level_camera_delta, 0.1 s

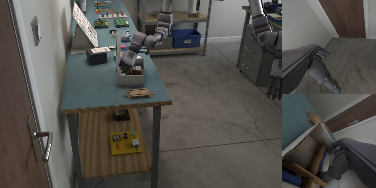R -91 730 1462, -43 90 -1, -12 -6 -99, 47, tips 14 4 125, 24 88 126, 5 45 63, -12 42 56, -28 40 51. L 583 625 1108, 0 100 0, 36 0 93, 96, tips 15 12 123, 26 -105 124, 5 -106 125, -16 -106 122, -40 -102 103. Base. Camera 771, 0 51 86, 100 0 0

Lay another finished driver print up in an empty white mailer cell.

R500503500500500500485t502516500i499482499m500500501r500500500l500500500 L500500500 B500500500
